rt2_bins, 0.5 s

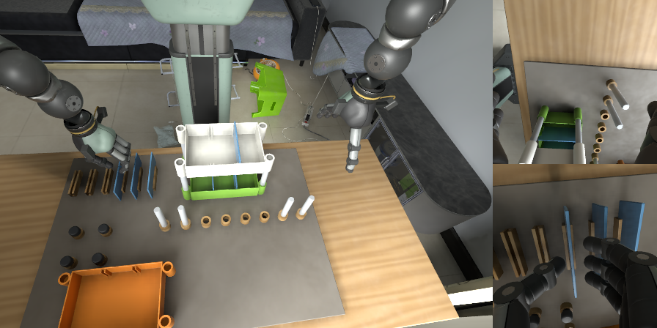R 348 -254 856, 0 12 -99, 0 99 12, 20, tips 0 -20 145, 23 18 146, 0 18 146, -23 18 147. L 399 339 985, 0 0 -100, 100 0 0, 126, tips 0 89 136, 23 -88 138, 0 -88 138, -23 -88 138. Base. Camera 778 10 1458, -55 14 -82, 12 99 9

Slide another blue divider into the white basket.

0 128 128 103 128 128 128 235 128 133 128 128 124 128 128 123 128 128 122 128 128 128 128 128 128 128 0 128 128 128 128 128 128 128 128 128 128 128 128 128 128 128
